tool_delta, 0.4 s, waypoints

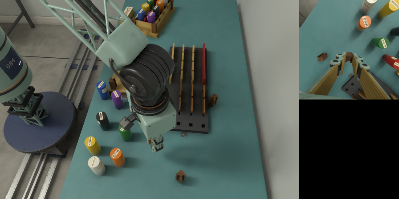R -20 679 307, 1 100 0, -44 1 90, 21. Camera 775, -4 82 58, 100 5 0

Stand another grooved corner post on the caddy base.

R464636458500501446489
